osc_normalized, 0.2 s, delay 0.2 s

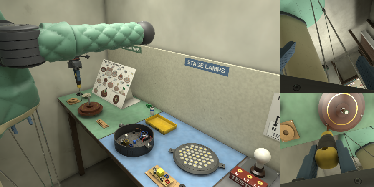R 575 97 244, 1 -1 -100, -41 -91 0, 31. L 244 279 -8, -16 -65 -74, 51 -70 50, 110. Base. Camera -295 -895 679, 79 47 -41, 50 -87 -2

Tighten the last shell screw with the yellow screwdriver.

[-0.005, 0.000, -0.011, 0.000, 0.000, 0.000, 0.60, 0.000, -0.004, 0.001, 0.000, 0.000, 0.000, -1.00, 0.000, 0.000, 0.000]
